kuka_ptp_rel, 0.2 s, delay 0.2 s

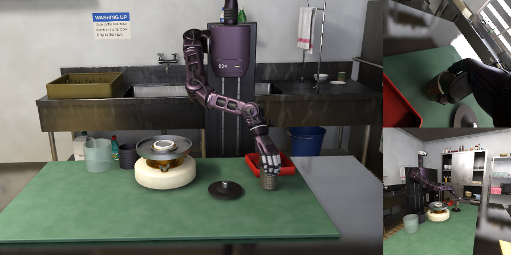R joints 58 -4 -79 57 35 -53 38, 561 157 80, -1 0 -100, 86 51 -1, 53, tips 13 7 105, 18 72 105, 3 73 105, -10 68 102, -23 69 92. Torso joints 750. Base. Camera 1669 64 601, -94 -14 -32, -14 99 -2

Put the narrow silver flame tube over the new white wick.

PTP_REL {A1 4.05, A2 2.63, A3 -0.19, A4 6.28, A5 3.08, A6 -4.14, A7 1.87}
GRIP(38.0)
